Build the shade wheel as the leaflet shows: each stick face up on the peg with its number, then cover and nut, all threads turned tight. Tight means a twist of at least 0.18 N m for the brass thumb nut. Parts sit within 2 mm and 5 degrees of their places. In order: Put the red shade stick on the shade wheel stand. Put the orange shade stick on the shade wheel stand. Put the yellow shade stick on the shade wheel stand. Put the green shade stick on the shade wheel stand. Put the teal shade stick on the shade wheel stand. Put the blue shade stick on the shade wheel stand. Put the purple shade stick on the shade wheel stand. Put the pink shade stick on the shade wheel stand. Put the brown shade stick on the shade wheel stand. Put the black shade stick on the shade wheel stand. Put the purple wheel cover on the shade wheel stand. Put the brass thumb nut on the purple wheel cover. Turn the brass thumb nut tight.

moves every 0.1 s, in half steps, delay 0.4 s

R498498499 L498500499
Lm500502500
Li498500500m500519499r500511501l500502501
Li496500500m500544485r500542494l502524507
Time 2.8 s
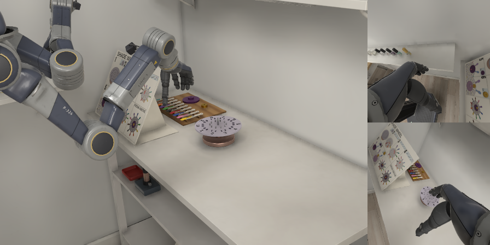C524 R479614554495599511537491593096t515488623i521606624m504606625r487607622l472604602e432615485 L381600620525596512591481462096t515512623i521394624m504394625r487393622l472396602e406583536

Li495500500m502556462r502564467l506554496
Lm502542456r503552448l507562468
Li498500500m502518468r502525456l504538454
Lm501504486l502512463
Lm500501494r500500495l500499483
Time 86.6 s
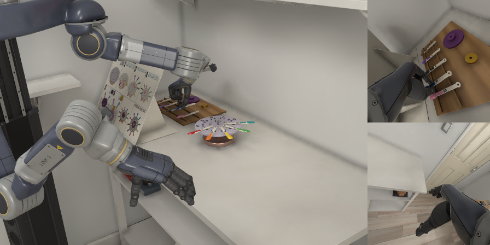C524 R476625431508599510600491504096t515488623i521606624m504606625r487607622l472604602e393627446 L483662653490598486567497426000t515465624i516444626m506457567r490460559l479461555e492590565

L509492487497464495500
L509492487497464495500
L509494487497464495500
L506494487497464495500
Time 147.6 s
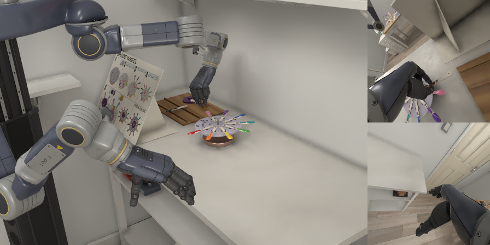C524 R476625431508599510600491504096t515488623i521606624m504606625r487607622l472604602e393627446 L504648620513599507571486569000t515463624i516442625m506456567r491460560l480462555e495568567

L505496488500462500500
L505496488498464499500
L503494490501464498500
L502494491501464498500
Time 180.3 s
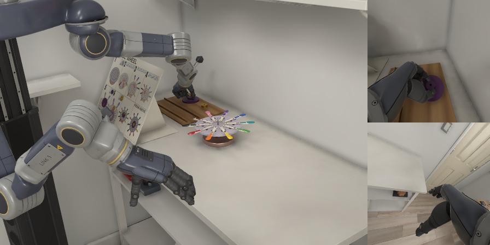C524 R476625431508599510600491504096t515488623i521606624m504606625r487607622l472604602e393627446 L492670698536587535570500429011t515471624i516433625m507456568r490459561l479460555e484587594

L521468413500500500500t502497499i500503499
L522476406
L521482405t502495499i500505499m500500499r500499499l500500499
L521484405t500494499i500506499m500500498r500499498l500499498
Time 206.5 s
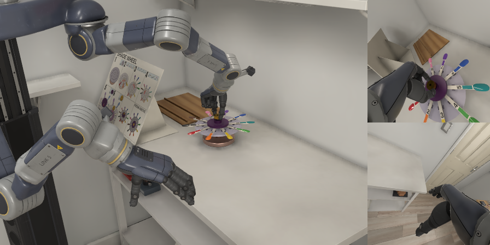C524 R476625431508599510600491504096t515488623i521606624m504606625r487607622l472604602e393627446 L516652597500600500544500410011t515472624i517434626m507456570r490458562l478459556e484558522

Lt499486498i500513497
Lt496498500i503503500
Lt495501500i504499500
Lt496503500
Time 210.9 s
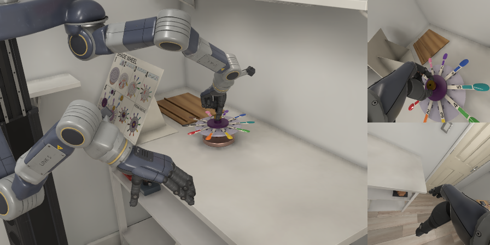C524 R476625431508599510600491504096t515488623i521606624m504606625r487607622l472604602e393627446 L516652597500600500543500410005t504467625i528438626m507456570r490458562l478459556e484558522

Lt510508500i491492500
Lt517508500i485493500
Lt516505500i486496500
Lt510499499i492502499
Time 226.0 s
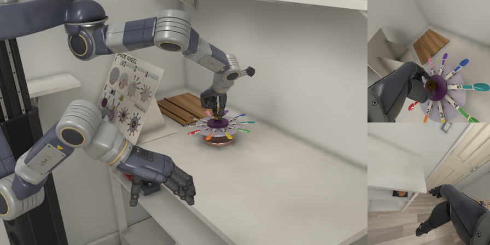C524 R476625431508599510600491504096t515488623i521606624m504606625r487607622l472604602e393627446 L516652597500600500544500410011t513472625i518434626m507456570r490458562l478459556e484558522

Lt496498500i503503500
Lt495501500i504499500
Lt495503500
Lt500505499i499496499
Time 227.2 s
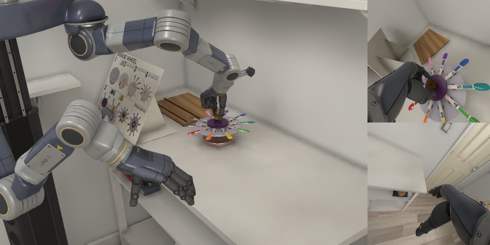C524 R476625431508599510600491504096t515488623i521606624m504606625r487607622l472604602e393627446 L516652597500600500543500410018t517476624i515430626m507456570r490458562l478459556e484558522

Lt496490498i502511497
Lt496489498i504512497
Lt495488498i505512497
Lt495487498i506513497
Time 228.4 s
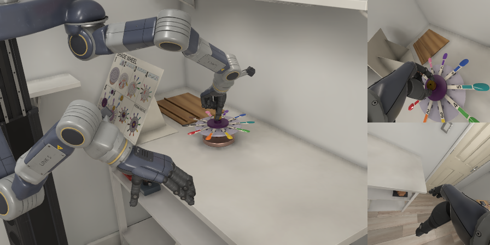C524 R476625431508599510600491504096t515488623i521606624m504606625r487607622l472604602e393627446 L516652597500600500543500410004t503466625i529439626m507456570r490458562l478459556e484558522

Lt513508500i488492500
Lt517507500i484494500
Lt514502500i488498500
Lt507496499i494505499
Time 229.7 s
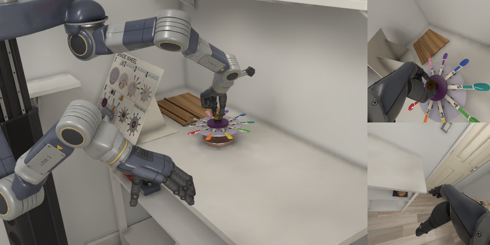C524 R476625431508599510600491504096t515488623i521606624m504606625r487607622l472604602e393627446 L516652597500600500543500410012t517472625i515434626m507456570r490458562l478459556e484558522

Lt498486498
Lt500487499i500514497
Lt496499500i503502499
Lt495502500i504499499
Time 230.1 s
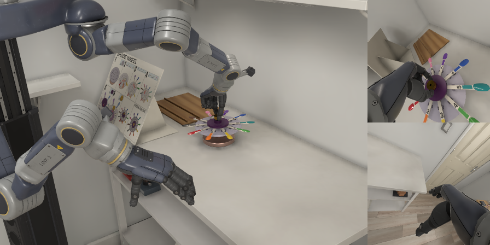C524 R476625431508599510600491504096t515488623i521606624m504606625r487607622l472604602e393627446 L516652597500600500543500410009t509470625i522435626m507456570r490458562l478459556e484558522

Lt496503500
L497500500t502506500i498495500
Lt510508500i491492500
Lt517508500i485493500
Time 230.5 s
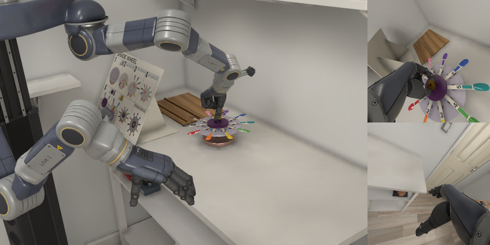C524 R476625431508599510600491504096t515488623i521606624m504606625r487607622l472604602e393627446 L516652597500600500543500410004t501466625i530439626m507456570r490458562l478459556e484558522

Lt516505499i486496500
Lt510499499i492502500
Lt504492498i498508499
Lt500487498i501513498
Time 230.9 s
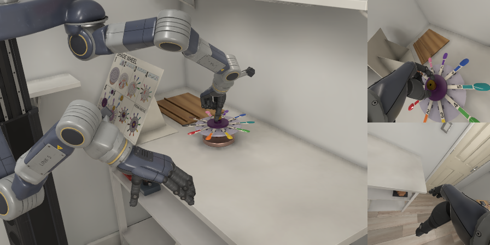C524 R476625431508599510600491504096t515488623i521606624m504606625r487607622l472604602e393627446 L516652597499600500543500410014t505473625i526432626m507456570r490458562l478459556e484558522

Lt497489499i501512498
hold
Lt496490498i503511497
Lt496489497i505512497
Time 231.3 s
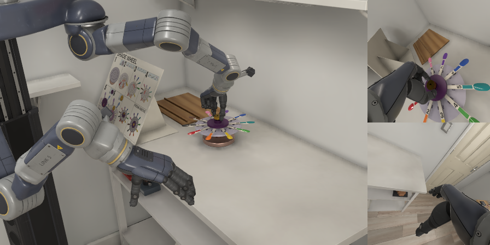C524 R476625431508599510600491504096t515488623i521606624m504606625r487607622l472604602e393627446 L516652597500600500543500410014t518474624i515432626m507456570r490458562l478459556e484558522

Lt495488497i506512497
Lt494487498i505513497
Lt495486498i504514497
Lt497486498i503514497
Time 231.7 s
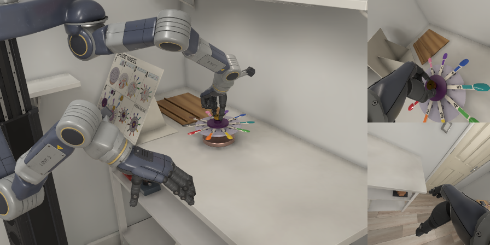C524 R476625431508599510600491504096t515488623i521606624m504606625r487607622l472604602e393627446 L516652597500600500543500410012t516472625i516434626m507456570r490458562l478459556e484558522

Lt499486498i501514497
Lt496497500i503503500
Lt495500500i503500499
Lt496502500i504498499
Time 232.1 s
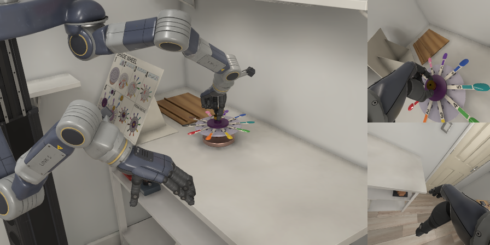C524 R476625431508599510600491504096t515488623i521606624m504606625r487607622l472604602e393627446 L516652597500600500543500410008t507470625i524436626m507456570r490458562l478459556e484558522

Lt499504500i500496500
Lt507508500i494493500
Lt514508500i486492500
Lt517506500i484494500
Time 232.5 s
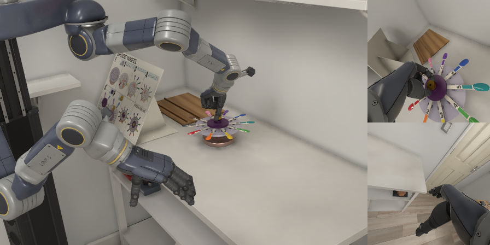C524 R476625431508599510600491504096t515488623i521606624m504606625r487607622l472604602e393627446 L516652597500600500544500410004t501467625i530439626m507456570r490458562l478459556e484558522

Lt512501499i489499500
Lt506495499i496506499
Lt502489498i501512498
Lt501488498i502513498
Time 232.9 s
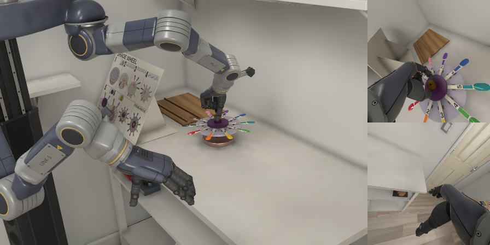C524 R476625431508599510600491504096t515488623i521606624m504606625r487607622l472604602e393627446 L516652597499600500543500410014t506473625i525432626m507456570r490458562l478459556e484558522

Lt498490498
Lt496490498
Lt495489498i503512497
Lt495488498i505512497
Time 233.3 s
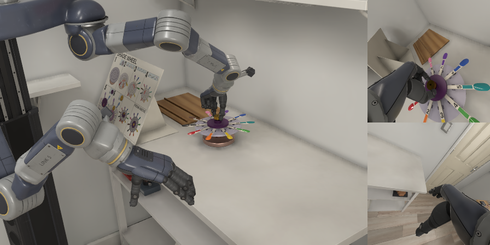C524 R476625431508599510600491504096t515488623i521606624m504606625r487607622l472604602e393627446 L516652597500600500543500410013t518473624i515433626m507456570r490458562l478459556e484558522

Lt495487498i506513497
Lt495486498i505513497
Lt497486498i504514497
Lt499486498i502514497
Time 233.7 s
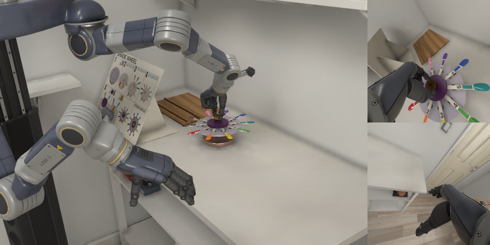C524 R476625431508599510600491504096t515488623i521606624m504606625r487607622l472604602e393627446 L516652597500600500543500410012t514472625i517434626m507456570r490458562l478459556e484558522

Lt501487498
Lt496499500i503501500
Lt495502500i504498500
Lt497504500i503497500
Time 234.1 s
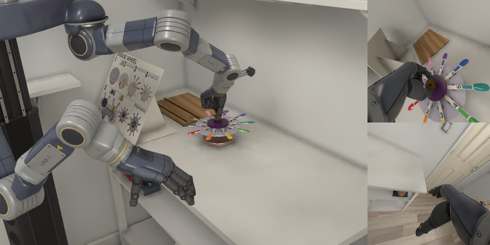C524 R476625431508599510600491504096t515488623i521606624m504606625r487607622l472604602e393627446 L516652597500600500543500410005t504467625i528438626m507456570r490458562l478459556e484558522

Lt503506499i497494499
Lt511508500i489492500
Lt517507500i484493500
Lt515504500i487497500
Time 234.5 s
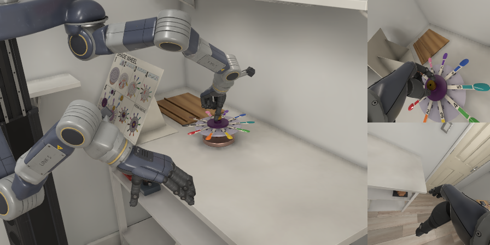C524 R476625431508599510600491504096t515488623i521606624m504606625r487607622l472604602e393627446 L516652597499600500544500410006t499468625i532438626m507456570r490458562l478459556e484558522

Lt509497499i493504499
Lt503491498i499510498
Lt500487498i501513498
Lt497489498i501512498
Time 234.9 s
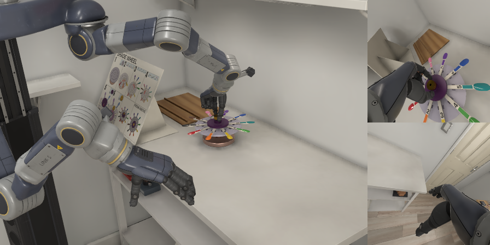C524 R476625431508599510600491504096t515488623i521606624m504606625r487607622l472604602e393627446 L516652597499600500543500410017t513475625i519430626m507456570r490458562l478459556e484558522

Li502511498
Lt496490498i503511497
Lt495489498i505512497
Lt495488498i506512497
Lt495486498i506513497
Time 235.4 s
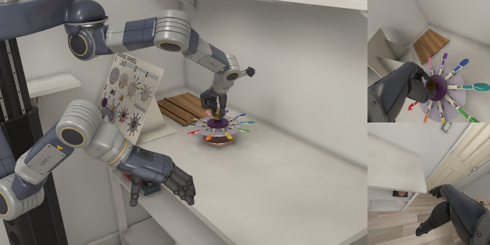C524 R476625431508599510600491504096t515488623i521606624m504606625r487607622l472604602e393627446 L516652597500600500543500410012t517472624i515434626m507456570r490458562l478459556e484558522

Lt496486498i504514497
Lt497486498i502514497
Lt499486498
Lt496498500i503503500
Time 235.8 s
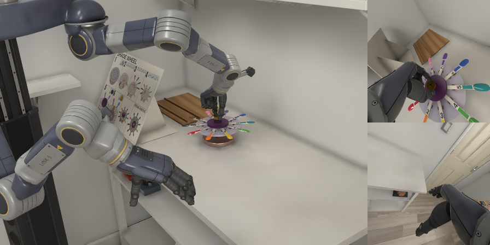C524 R476625431508599510600491504096t515488623i521606624m504606625r487607622l472604602e393627446 L516652597500600500544500410011t512472625i520435626m507456570r490458562l478459556e484558522

Lt495501500i504499500
Lt496503500i504498500
Lt500505499i499495499
Lt508508500i492493500
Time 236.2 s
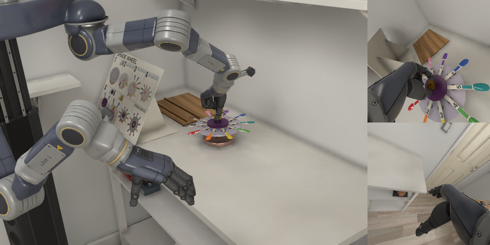C524 R476625431508599510600491504096t515488623i521606624m504606625r487607622l472604602e393627446 L516652597500600500543500410004t503467625i528439626m507456570r490458562l478459556e484558522

Lt515508500i485493500
Lt517506500i485495500
Lt512500499i491501499
Lt505493499i497507499
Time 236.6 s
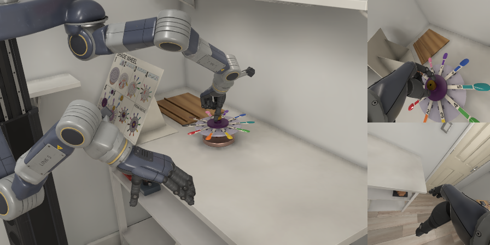C524 R476625431508599510600491504096t515488623i521606624m504606625r487607622l472604602e393627446 L516652597499600500544500410007t499469625i532437626m507456570r490458562l478459556e484558522

Lt501488498i501512498
Lt498488498i502512498
Lt497490498
Lt496490498i502511497
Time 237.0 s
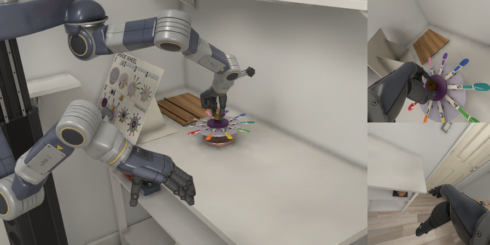C524 R476625431508599510600491504096t515488623i521606624m504606625r487607622l472604602e393627446 L516652597500600500543500410016t518475624i515431626m507456570r490458562l478459556e484558522

Lt496489498i504512497
Lt495488498i505512497
Lt495487498i506513497
Lt495486498i504513497
Lt497486498i503514497
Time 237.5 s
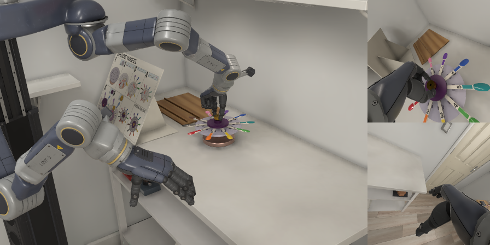C524 R476625431508599510600491504096t515488623i521606624m504606625r487607622l472604602e393627446 L516652597500600500543500410012t516472624i516434626m507456570r490458562l478459556e484558522

Lt499486498i501514497
Lt496497500i504504500
Lt496500500i504501500
Lt495502500i504498500
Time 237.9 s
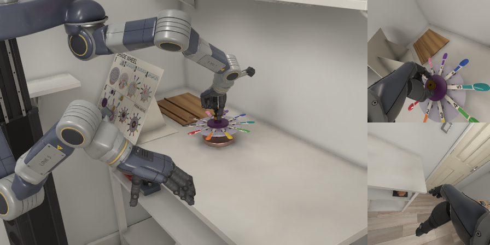C524 R476625431508599510600491504096t515488623i521606624m504606625r487607622l472604602e393627446 L516652597500600500543500410008t507469625i525436626m507456570r490458562l478459556e484558522

Lt498503499i501497499
Lt505507500i495493500
Lt513508500i487492500
Lt517507500i483494500
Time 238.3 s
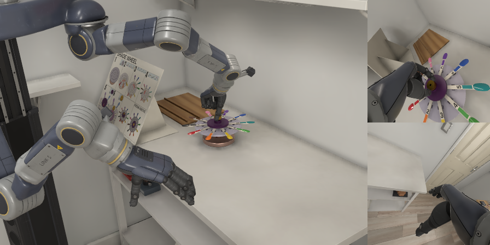C524 R476625431508599510600491504096t515488623i521606624m504606625r487607622l472604602e393627446 L516652597500600500544500410004t501467625i530439626m507456570r490458562l478459556e484558522

Lt514502500i488499500
Lt507496499i495505499
Lt502490498i500511498
Lt500487498i501513498
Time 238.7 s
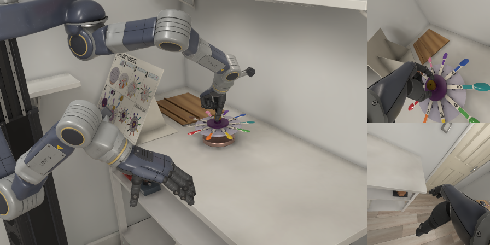C524 R476625431508599510600491504096t515488623i521606624m504606625r487607622l472604602e393627446 L516652597499600500543500410015t508474625i523431626m507456570r490458562l478459556e484558522

Lt498489498i502512498
Lt497490498
Lt496489498i504511497
Lt495489498i504512497
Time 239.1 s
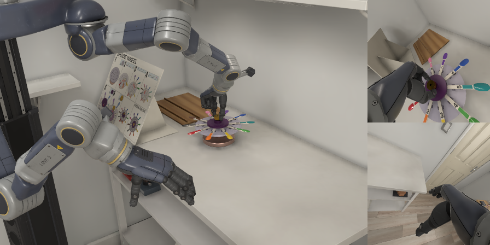C524 R476625431508599510600491504096t515488623i521606624m504606625r487607622l472604602e393627446 L516652597500600500543500410012t518472624i515434626m507456570r490458562l478459556e484558522

Lt494488497i505512496
Lt495486497i505513496
Lt496485498i505514497
Lt498485498i503514497
hold
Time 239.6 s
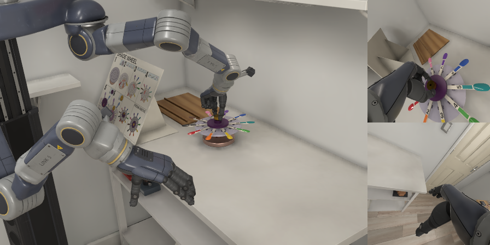C524 R476625431508599510600491504096t515488623i521606624m504606625r487607622l472604602e393627446 L516652597500600500543500410012t513472625i519434626m507456570r490458562l478459556e484558522

Lt496499500i503502500
Lt495502500i504499500
Lt496503500i503498500
Lt502506500i498495500
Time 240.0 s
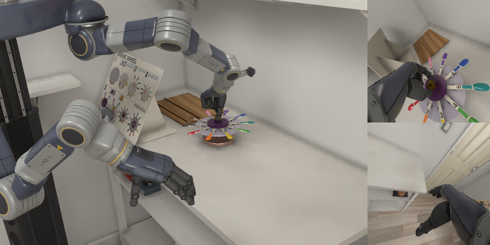C524 R476625431508599510600491504096t515488623i521606624m504606625r487607622l472604602e393627446 L516652597500600500544500410005t504468625i528438626m507456570r490458562l478459556e484558522

L498500499t510508500i490492500
Lt516508500i484493500
Lt516505500i486495500
Lt510499499i492502499
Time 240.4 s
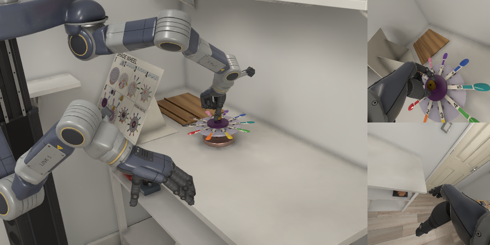C524 R476625431508599510600491504096t515488623i521606624m504606625r487607622l472604602e393627446 L516652597499600500544500410005t499468624i532438626m507456570r490458562l478459556e484558522

Lt504492499i498509499
Lt500487498i501513498
Lt498489498i502512498
Lt497490498i502512497
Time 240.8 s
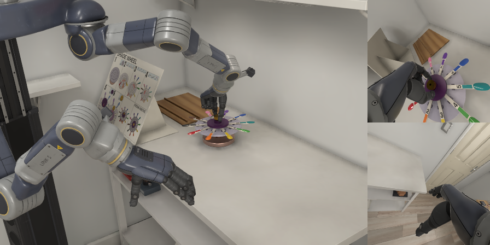C524 R476625431508599510600491504096t515488623i521606624m504606625r487607622l472604602e393627446 L516653597500600500543500410018t514476625i517430626m507456570r490458562l478459556e484558522

Lt496490498i503512497
Lt495489498i504512497
Lt495488498i505512497
Lt494487498i505513497
Lt495486498i504514497
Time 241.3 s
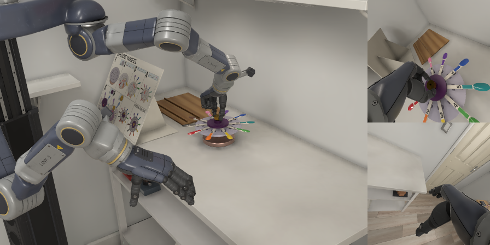C524 R476625431508599510600491504096t515488623i521606624m504606625r487607622l472604602e393627446 L516652597500600500543500410012t516472624i516434626m507456570r490458562l478459556e484558522

Lt497486498i503514497
Lt499486498i501514496
Lt496498499i503504499
Lt496501500i504501500
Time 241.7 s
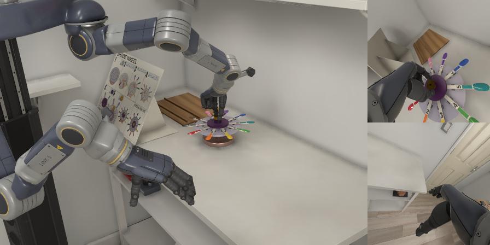C524 R476625431508599510600491504096t515488623i521606624m504606625r487607622l472604602e393627446 L516652597500600500543500410010t510470625i522434626m507456570r490458562l478459556e484558522

Lt495503500i504499500
Lt499504500i501497499
Lt506507500i493493500
Lt514508500i486492500
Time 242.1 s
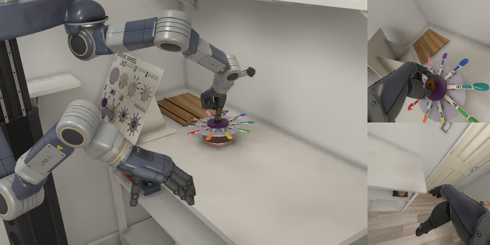C524 R476625431508599510600491504096t515488623i521606624m504606625r487607622l472604602e393627446 L516652597500600500543500410003t502466625i529439626m507456570r490458562l478459556e484558522

Lt517506500i484494500
Lt513501500i490500500
Lt507495499i496506499
Lt502489498i500512498
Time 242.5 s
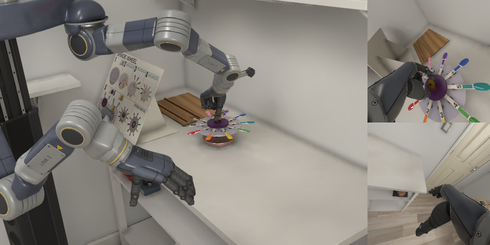C524 R476625431508599510600491504096t515488623i521606624m504606625r487607622l472604602e393627446 L516653596499600500543500410012t503472625i528434626m507456570r490458562l478459556e484558522

Lt500488498i501513498
Lt497490498
Lt496490498i502511497
Lt496489498i504512497
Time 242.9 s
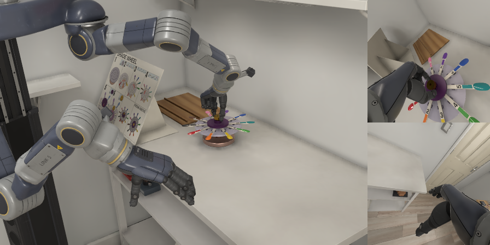C524 R476625431508599510600491504096t515488623i521606624m504606625r487607622l472604602e393627446 L516652597500600500543500410015t518474625i515432626m507456570r490458562l478459556e484558522

Lt495489498i505512497
Lt494488498i506513497
Lt494486498i505514497
Lt496486498i504514497
Lt498486498i502514497
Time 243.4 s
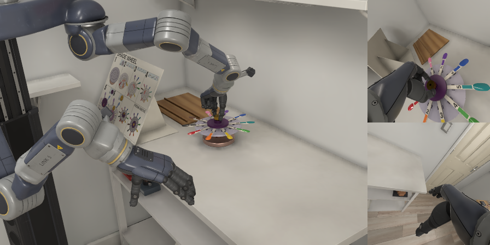C524 R476625431508599510600491504096t515488623i521606624m504606625r487607622l472604602e393627446 L516652597500600500543500410012t516472625i516434626m507456570r490458562l478459556e484558522

Li500514496
Lt495499499i503502499
Lt495502500i504499500
Lt497504500i502497500
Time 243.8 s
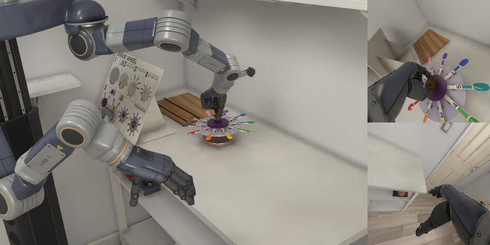C524 R476625431508599510600491504096t515488623i521606624m504606625r487607622l472604602e393627446 L516652597500600500543500410007t506469625i526436627m507456570r490458562l478459556e484558522

Lt503507500i496494500
Lt512508500i489492500
Lt517508500i484493500
Lt515504500i487497500
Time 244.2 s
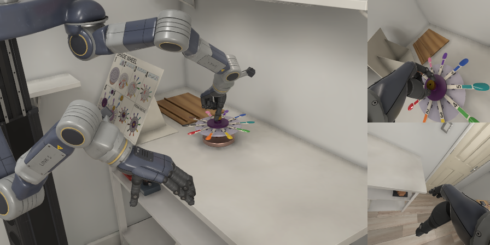C524 R476625431508599510600491504096t515488623i521606624m504606625r487607622l472604602e393627446 L516653597500600500544500410004t500466624i531439626m507456570r490458562l478459556e484558522

Lt508497499i493503499
Lt503491498i499510498
Lt500487498i501513498
Lt498490498i502512498
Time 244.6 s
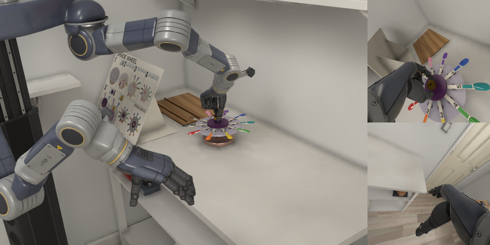C524 R476625431508599510600491504096t515488623i521606624m504606625r487607622l472604602e393627446 L516653597499600500543500410016t510474625i522431626m507456570r490458562l478459556e484558522

Lt497490498
Lt496490498i503512497
Lt495489498i504512497
Lt495488498i506513497
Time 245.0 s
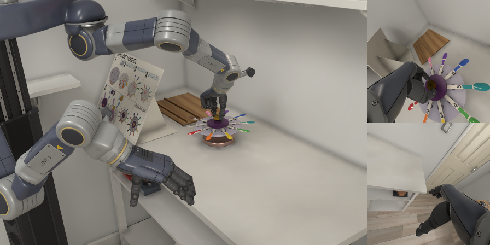C524 R476625431508599510600491504096t515488623i521606624m504606625r487607622l472604602e393627446 L516652597500600500543500410012t518472624i515434626m507456570r490458562l478459556e484558522

Lt495487498i506513497
Lt496486498i505514497
Lt498486498i502514497
Lt500487498i500514496
